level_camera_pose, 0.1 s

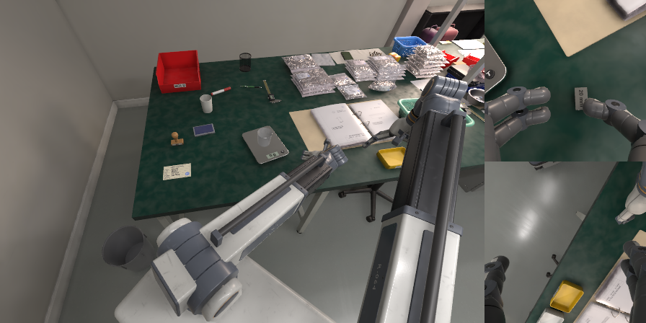R 481 557 449, 0 100 0, -64 0 77, 126, tips 0 -75 146, 12 74 147, -12 74 147. L 321 773 598, 4 82 57, 94 17 -31, 32, tips 0 27 130, 12 -23 130, -12 -23 131. Camera 838, 0 79 61, 100 0 0
R620639362500600500436500577126t500500500i500500500m500500500 L580693399504582557594517469032t500500500i500500500m500500500

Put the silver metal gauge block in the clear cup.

L586696397511578562591517462030t500497499i500499500
